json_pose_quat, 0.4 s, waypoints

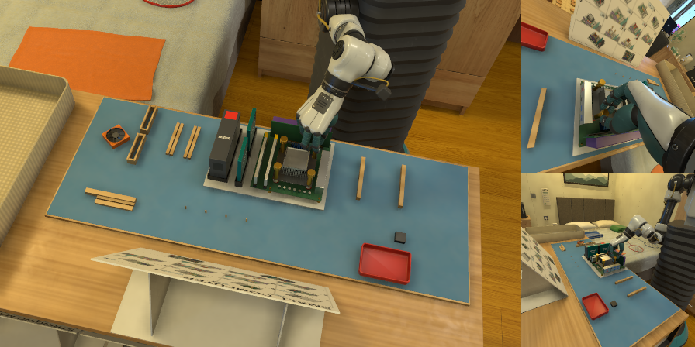R 444 -310 99, 1 1 -100, 66 -75 0, 9, tips 15 34 124, 25 58 126, 6 58 125, -10 41 56, -22 41 51. Base. Camera 1174 -599 1113, -54 12 -83, 14 99 5
{"arm": {"position": [0.444, -0.310, 0.099], "rotation": [0.004, -0.935, -0.354, -0.008], "gripper": 0.009, "thumb": [0.015, 0.034, 0.124], "index": [0.025, 0.058, 0.126], "middle": [0.006, 0.058, 0.125], "ring": [-0.010, 0.041, 0.056], "little": [-0.022, 0.041, 0.051]}, "base": [0.000, 0.000, 0.000]}

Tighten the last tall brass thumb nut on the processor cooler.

{"arm": {"position": [0.445, -0.310, 0.099], "rotation": [0.001, -0.999, 0.051, -0.002], "gripper": 0.000, "thumb": [0.017, 0.049, 0.119], "index": [0.022, 0.048, 0.122], "middle": [0.006, 0.052, 0.122], "ring": [-0.010, 0.043, 0.056], "little": [-0.021, 0.041, 0.051]}}
